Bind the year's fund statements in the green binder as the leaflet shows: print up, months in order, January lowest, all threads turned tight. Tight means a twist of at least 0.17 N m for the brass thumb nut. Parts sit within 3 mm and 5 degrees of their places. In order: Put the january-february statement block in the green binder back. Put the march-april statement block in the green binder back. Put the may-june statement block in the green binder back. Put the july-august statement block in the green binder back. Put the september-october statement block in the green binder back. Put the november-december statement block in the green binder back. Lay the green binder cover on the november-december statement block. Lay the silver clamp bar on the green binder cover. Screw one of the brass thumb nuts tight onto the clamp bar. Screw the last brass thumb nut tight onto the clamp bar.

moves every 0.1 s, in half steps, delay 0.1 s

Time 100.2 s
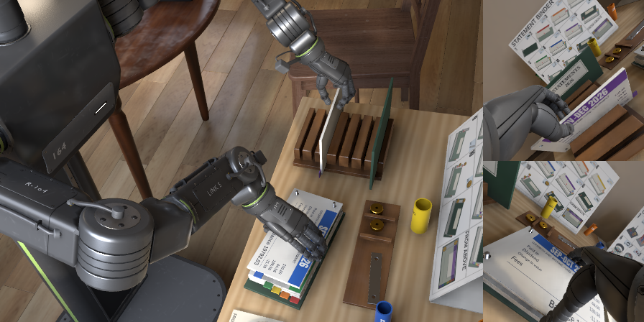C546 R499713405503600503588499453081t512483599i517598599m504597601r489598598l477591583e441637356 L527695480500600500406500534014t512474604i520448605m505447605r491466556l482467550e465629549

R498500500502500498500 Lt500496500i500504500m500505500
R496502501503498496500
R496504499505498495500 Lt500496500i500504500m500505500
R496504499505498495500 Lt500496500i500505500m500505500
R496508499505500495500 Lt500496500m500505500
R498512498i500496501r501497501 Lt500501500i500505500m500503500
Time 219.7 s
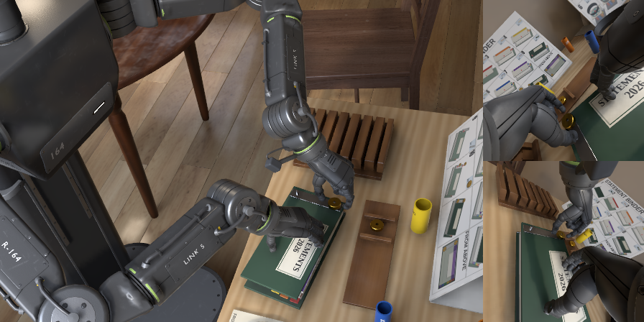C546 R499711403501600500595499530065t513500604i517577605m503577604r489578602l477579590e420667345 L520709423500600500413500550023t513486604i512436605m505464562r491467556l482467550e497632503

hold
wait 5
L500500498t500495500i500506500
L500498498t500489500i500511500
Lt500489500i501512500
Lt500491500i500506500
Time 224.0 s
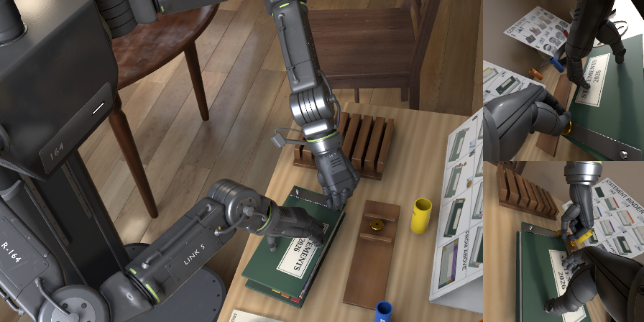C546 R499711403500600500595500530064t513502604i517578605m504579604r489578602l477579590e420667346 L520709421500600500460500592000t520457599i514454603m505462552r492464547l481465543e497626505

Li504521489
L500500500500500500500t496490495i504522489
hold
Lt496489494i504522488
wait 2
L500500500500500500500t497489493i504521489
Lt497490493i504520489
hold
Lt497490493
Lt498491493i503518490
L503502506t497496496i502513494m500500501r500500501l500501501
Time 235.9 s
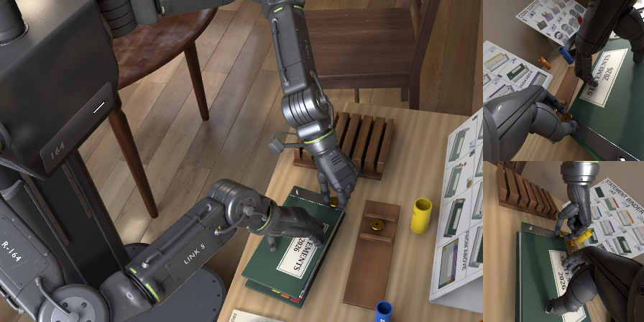C546 R499711403500600500595500530065t513501604i517578605m504579604r489578602l477579590e420667345 L521709423500600500445500584007t520474604i513446605m505463553r492464547l482465543e496630507

L502498500500538500500t493471486i506532483e503480494
L504498501500536498500e500494500
L506498503500536498500e499506504
L508500503500536498500t491473487i505530483
L508500503500538500500
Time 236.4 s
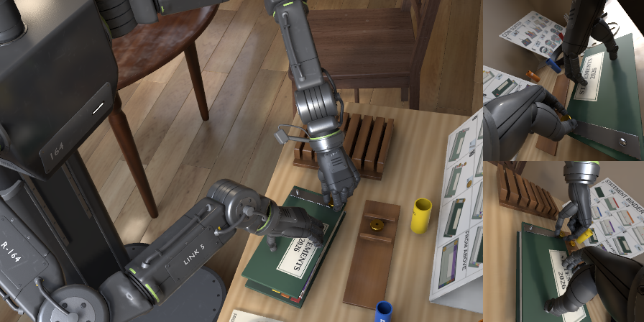C546 R499710403500600500595500530064t513502604i517578605m504579604r489578602l477579590e420667345 L520709423500600500468500595004t521471603i514448605m505463553r492464547l482465543e496628506

L508500503500538500500
L510498503500538500500t496475487i505528484
R496530497 L511498505498538498500
L513498506498538498500t497486493i504525486
L511498507500536498500
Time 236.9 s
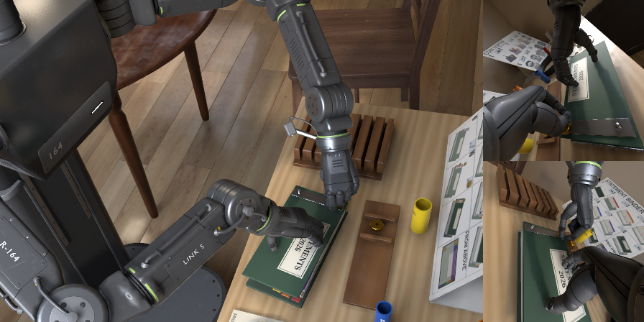C546 R499710403500600500595500530063t514504604i517578605m504582605r489578602l477579590e420667346 L519709422500600501495499600000t520457598i515454603m505463553r492464547l482465543e496632506

L511498507500536500500t496489495i504524488
L511500505500536500500t495493496i503521489
L511500505500536500500t495497498i503517492
L511500505500536498500t494502501i502512495
L511500507500536498500t493505503i501509497
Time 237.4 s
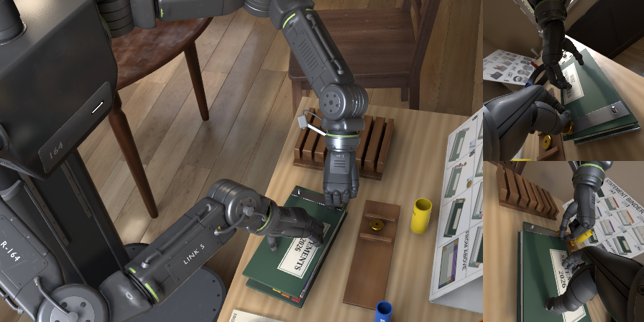C546 R499710403500600500595500530063t514504604i517578605m504581605r489578602l477579590e420667346 L520709422500600500521500598000t521456598i514453604m505463553r492464547l482465543e496637504

L509502507500536498500t493507503i501507498
L509502505500536500500t492508504i500507498e505508475
L509502505500538500500t493510504i501506498e505506473
L508504503500538500500t493512505i501505499e504504471
L508504503500538498500t493513505i501504499m500500501r500500501l500500501
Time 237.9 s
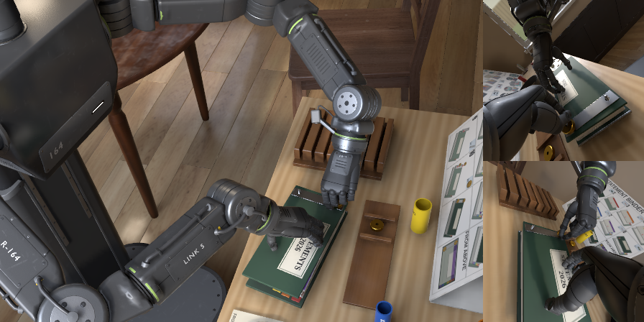C546 R499710403500600500595500530063t514504604i517578605m503581605r489578602l477579590e420667346 L520709422500600500545500589000t520455598i513451605m505463553r492464547l482465543e497639500

L508504503500536498500m500500502r500501502l500500502
L509504505500536500500m500500503r500501503l500501502
L506504503500536500500t492514506i500503499m500500503r500501503l501501502e504502465
L506504503500536500500m500501503l501501502
L506504503502538498500t493514506m500501503r500500502
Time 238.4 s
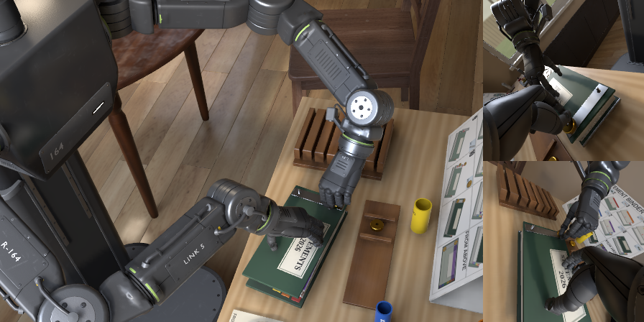C546 R499710403500600500595500530063t514504604i517578605m503581605r489578602l477579590e421667345 L520709422500600500567501575000t520455598i513450605m506463556r492465550l482466545e497641494

L506506503502536498500l500500501
L506506501502532498500l500500501
L506506501500526500500t494515506r500501501
L506506503500518500500m500500501l500500501
Li500503500
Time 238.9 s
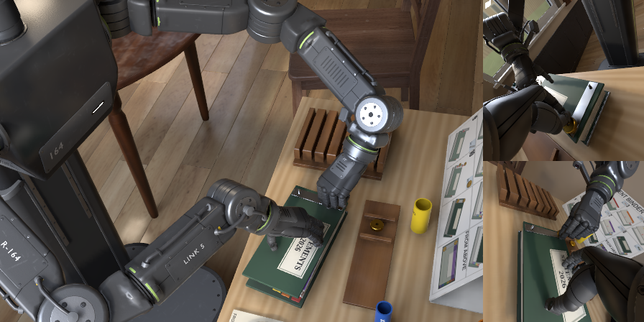C546 R499710403500600500595500530063t514504604i517578605m503581605r489578602l477579590e420667346 L520708423500600500582500557000t519455598i513450605m506464558r492465552l482467547e498641487

hold
Li500502500r500500501
Lm500500501
L508506501l500500501
hold
Lm500500501r500500501
hold
L506492501t494517506i500500499
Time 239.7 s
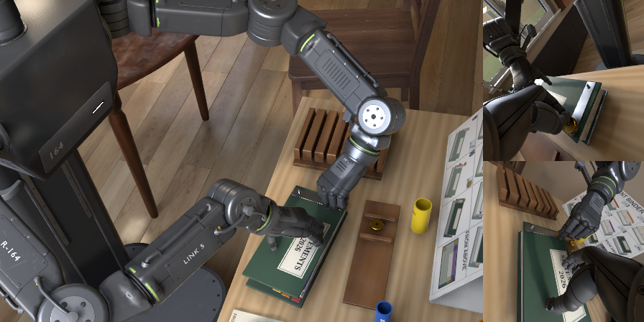C546 R499710403500600500595500530063t514504604i517578605m503581605r489578602l477579590e420667346 L520708423500600500585500553000t519455598i513449606m506464561r492466554l482467549e498641485

L506468501500498498500t494522506i500495499m500500501l501500501
L506458501500482498500t495528506i500489500r500500501l500500501e506468528
L502466502500458500500t498520502i500488500m500500501
L500480500500436500500l500501501
L498492500500424502500
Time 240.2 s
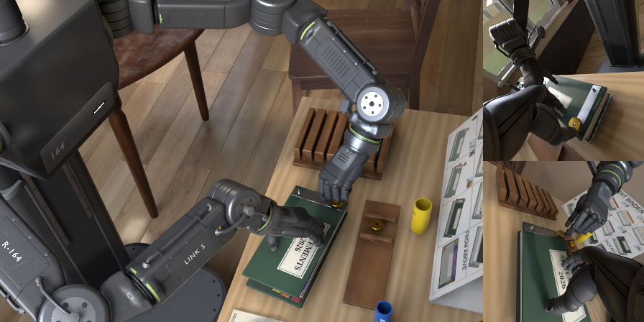C546 R499710403500600500595500530063t514503604i517577605m503580605r489578602l477579590e420667345 L521703423501600500577499564019t513482604i513438605m506464562r492466555l482467550e498638490

R493528495 L500498500498418500500
L500500500498416500500e492478562
L500498498498416500500
L498498498498416500500
L498500498498416500500
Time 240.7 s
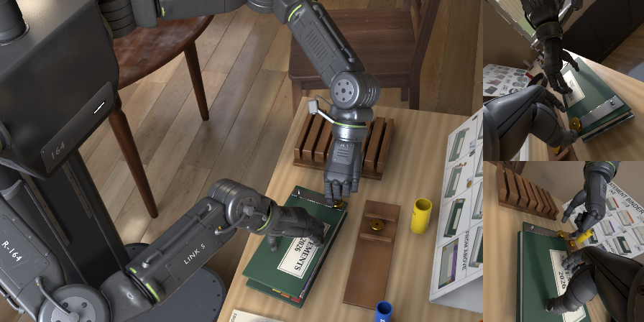C546 R499710403500600500595500530063t514503604i517577605m503580605r489578602l477579590e420667345 L521703423501600501530499596022t513485604i513436605m506464562r492466555l482468550e497633503

L498500498498416500500
L498500498498418500500e497450510
L498498498498418502500
L496498497498418502500
L498498496498418500500
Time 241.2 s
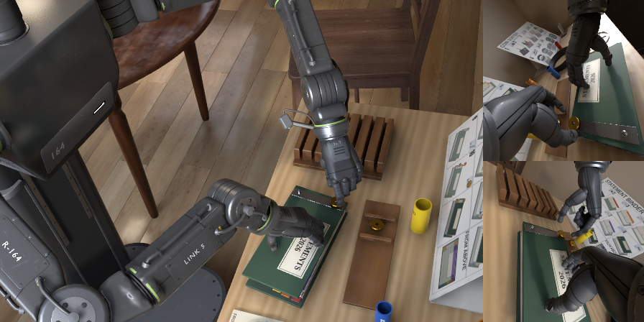C546 R499710403500600500595500530063t514503604i517577605m503580605r489578602l477579590e420667345 L521703424500600501472499596022t513485604i513436605m506464562r492466555l482468550e496624508

L499498496498416498500
L503498496498414498500
L503498496498418498500
L504498498500428498500
L502498498500446498500
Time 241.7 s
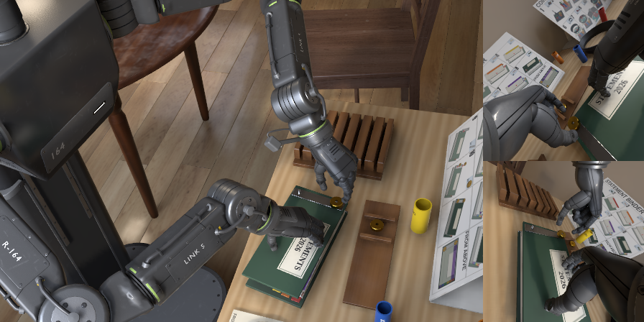C546 R499710403500600500595500530063t514503604i517577605m503580605r489578602l477579590e420667345 L521702423499600500424499565022t513485604i513436605m506464562r492466555l482468550e496629508

L500500498
hold
hold
hold
hold
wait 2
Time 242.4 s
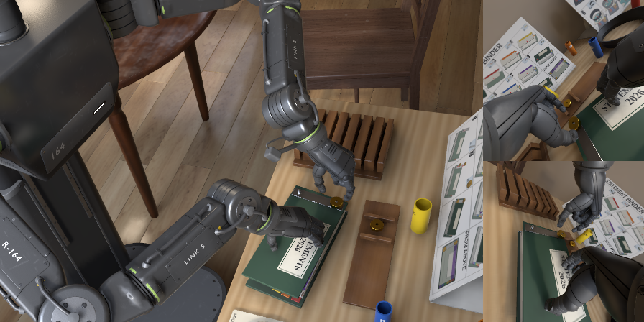C546 R499710403500600500595500530063t514503604i517577605m503580605r489578602l477579590e420667345 L521702423500600500413500550022t513485604i513436605m506464562r492466555l482468550e496631505

hold
L504514499
L506528499500502500500
L504538499
L502538500
L500528500
hold
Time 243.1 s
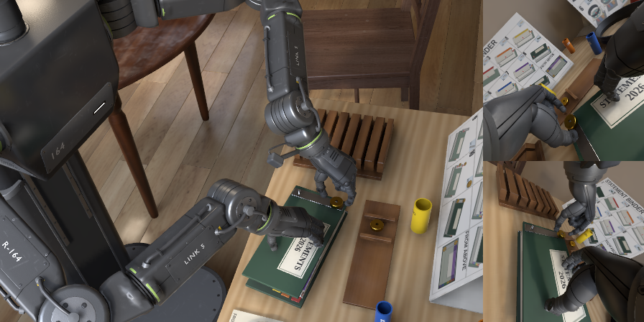C546 R499710403500600500595500530063t514503604i517577605m503580605r489578602l477579590e420667345 L521707423500600500414500551022t513485604i513436605m506464562r492466555l482468550e496634505

hold
hold
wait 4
Lt500494500i500505500
L502498498t500489500i500511500
Lt500488500i500512500
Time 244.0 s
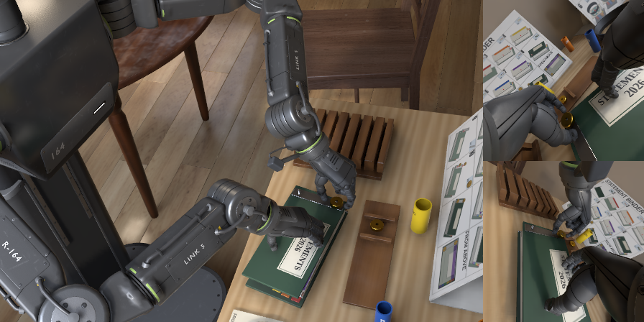C546 R499710403500600500595500530063t514503604i517577605m503580605r489578602l477579590e420667345 L521709423500600500414500551018t513482604i513439605m506464562r492466555l482468550e496635504

L502498498500502500500t500497499i500504499
Lt501487496i502513495m500500499r500500499l500499498
Lt502474490i504525489m500500497r500500497l501500498
Lt503468485i505530485l501500498
L500500498m500500497r500500498l501500498
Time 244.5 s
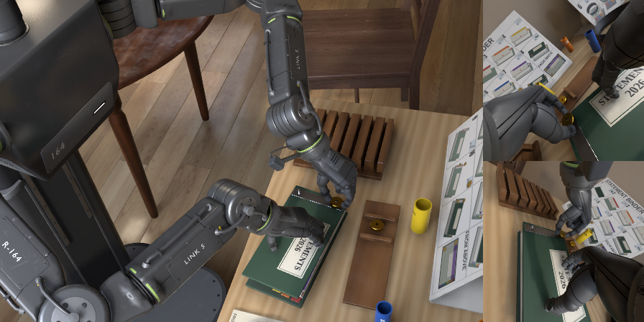C546 R499710403500600500595500530063t514503604i517577605m503580605r489578602l477579590e420667345 L522709423500600500414500551009t514476604i516446605m506464560r492466553l482467549e496635504

Lt503468485i502530485m500500497r500500498
Lt504468485i503530484r500500498l500500498
L502500502502504500500m500500497r500500498l500500498
L502500502502510500500e500490502
L502500502500516500500i505530485m500500497r500500498l500500498
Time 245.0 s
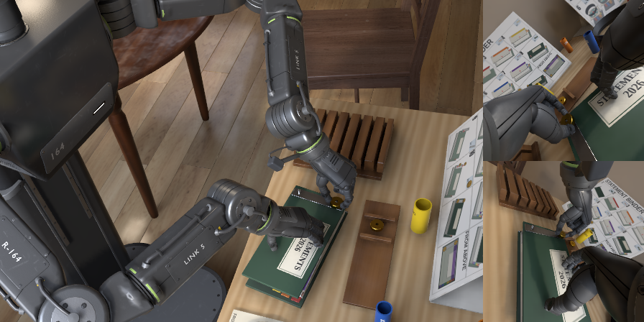C546 R499710403500600500595500530063t514503604i517577605m503581605r489578602l477579590e420667345 L521709423500600500415500553009t513476604i514446605m506464556r492466550l482467546e496635504

L502500502500520500500
L502500502500526500500
L504500501500530500500m500499499r500499499l500499499
L504500501500534500500
L502500502500536500500
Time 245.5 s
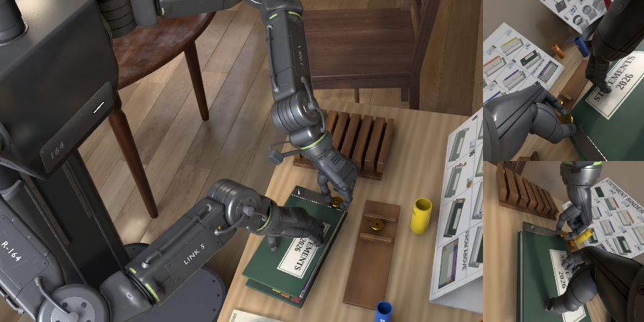C546 R499710403500600500595500530063t514503604i517577605m503581605r489578602l477579590e420667345 L522709423500600500425500566009t516476604i513446605m506463553r492466548l482466544e496633506

L502500500500538500500
L502500500500538500500t500468485m500499500r499499499l500499499e502474500
L502500500500538500500
L502500500500538500500t497469485
L502500500502538500500e503480492
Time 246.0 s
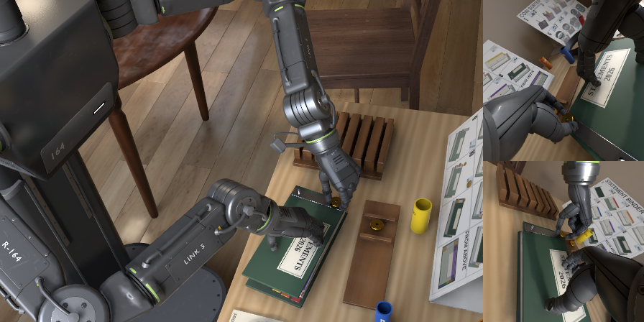C546 R499710403500600500595500530063t514503604i517577605m503581605r489578602l477579590e420667345 L522709423500600500445500583008t520475604i513446605m506462553r491465547l482465543e496629507

L500500500500536500500t494469485i506530484r500499499
L500500500500536500500e503496496
L500500498500538500500t492470486i506531484e502500498
L502500498500538500500
L500500498500538500500t491470486
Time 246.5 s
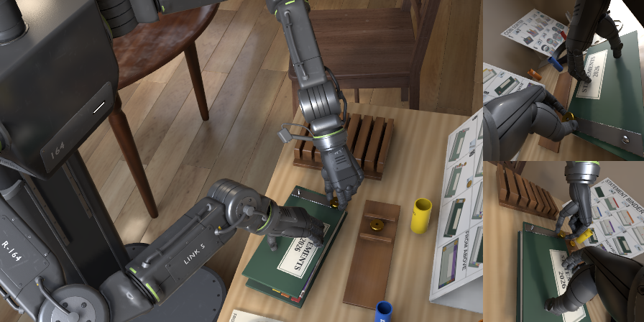C546 R499710403500600500595500530063t514503604i517577605m503580605r489578602l477579590e420667345 L522709423500600500468500595008t521474604i513445605m506462553r491464547l482465542e496626506

L500500498500538500500
L500500498500538500500
L498500496500540500500t490470485i506532483
L498500496500540500500
L500500498500538500500
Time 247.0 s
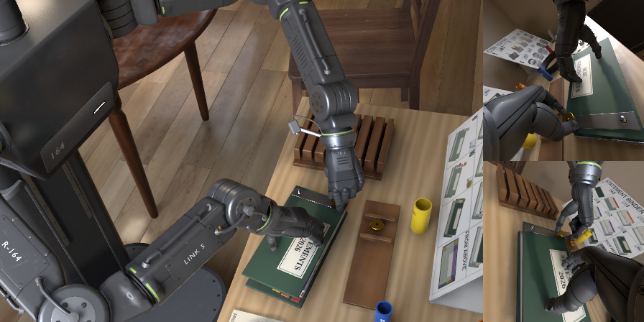C546 R499710403500600500595500530063t514503604i517577605m503581605r489578602l477579590e420667345 L522709423500600501493499600008t520474604i513446605m506462553r491464547l482465542e496630506

L506500499498538498500t491470485
L506500499498538500500
L506500499500538498500
L510498499500536498500t491472486
L512498498500536498500t502472486i504527485
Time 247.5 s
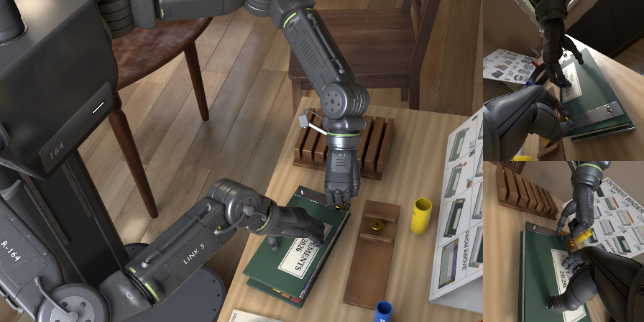C546 R499710402500600500595500530060t514507604i517578605m502582605r489578602l477579590e420667345 L521710423500600500520500598000t512466601i515457602m506462553r491464547l482465542e496636505

L505498495500538500500i503517491
L503500494500538500500t506478490i503515492e504508471
L503500494500538498500t502506503i497488505m499502510r500502509l501502508
L503500494500536498500t502496500i499496502m500502508r500502508l501502506
L501502494502536498500t503488495i500503498m500500503r500501503l500500502
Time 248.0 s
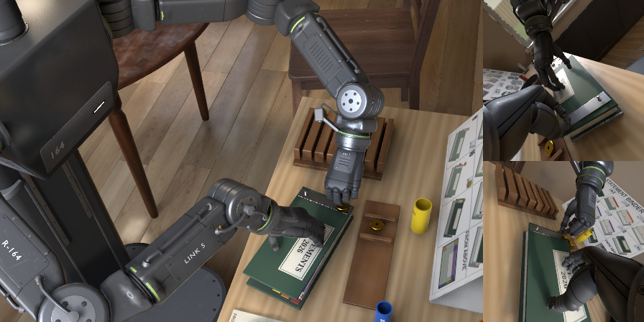C546 R499710403500600500596500530060t513506604i517577605m502581605r489578602l477579590e420667345 L522709424500600499545501590000t511467603i515462601m505464558r492466551l482467547e497639501

L503502494502536500500t503490496i500499500m500500497r500500498l500500498
L503502494502538500500t502492498i499498502l501500498
L501502494502538500500t502494499i499496503m500500497r500500498l501499498
L501502494500538498500t502495499r500500498l500499498e507498457
L501502494500536498500t501496499i499494502m500500498r500500498
